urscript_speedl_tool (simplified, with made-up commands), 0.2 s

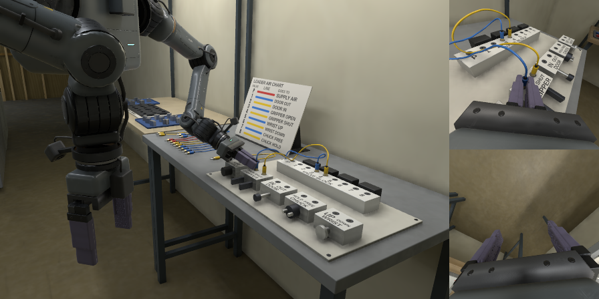R -184 298 477, 0 100 0, 23 0 97, 94. L 101 387 1073, 79 42 -44, -49 0 -87, 11. Base. Camera 456, 0 30 95, 100 -1 0

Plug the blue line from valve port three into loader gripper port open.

right: speedl(in_tool([0.000, 0.000, 0.000, 0.00, 0.00, 0.00]), a=5)
right: rq_move(0)
left: speedl(in_tool([0.023, 0.002, -0.002, 0.00, 0.08, 0.01]), a=5)
left: rq_move(255)
set_base([0.000, 0.000, 0.00])
